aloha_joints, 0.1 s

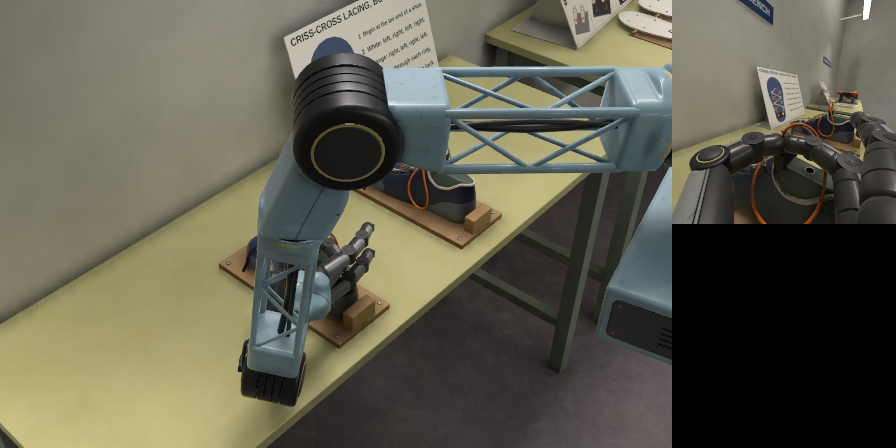R joints -35 81 -5 92 -77 92 -99, 681 50 146, 36 -93 8, -93 -36 0, 0, tips 0 -12 158, 30 95 176, 0 8 161, -30 96 176. Torso joints 694. Base. Camera 60 969 1087, 41 -66 -63, -86 -52 -2
[-0.603, 1.408, -0.085, 1.597, -1.352, 1.602, -1.720, 0.00, 0.000, -0.012, 0.158, 0.030, 0.095, 0.176, 0.000, 0.008, 0.161, -0.030, 0.096, 0.176, 0.694, 0.000, 0.000, 0.000]

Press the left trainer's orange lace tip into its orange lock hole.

[-0.605, 1.407, -0.086, 1.601, -1.350, 1.603, -1.714, 0.00, 0.000, 0.005, 0.147, 0.030, 0.095, 0.176, 0.000, -0.018, 0.141, -0.030, 0.096, 0.176, 0.693, 0.000, 0.000, 0.000]
